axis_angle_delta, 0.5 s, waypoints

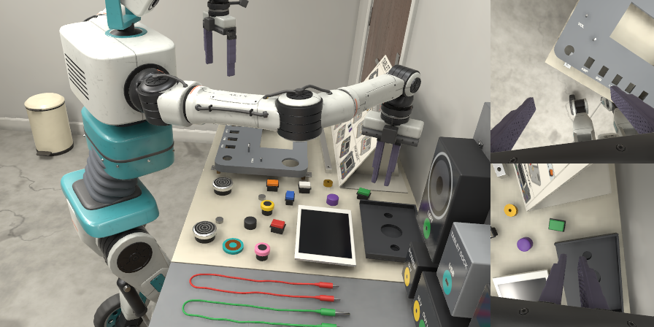R 512 -497 108, -1 0 -100, 51 -86 0, 20. L 419 140 228, 1 0 -100, 0 -100 0, 128. Base. Camera -304 -1086 720, 48 71 -52, 83 -55 2

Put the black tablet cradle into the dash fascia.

right position: 2.6 -0.6 -2.5; rotation: -0.01 -0.01 -1.00 51.1
left position: 0.0 -0.1 0.0; rotation: -0.15 0.70 0.70 0.8
base: 0.0 0.0 0.0
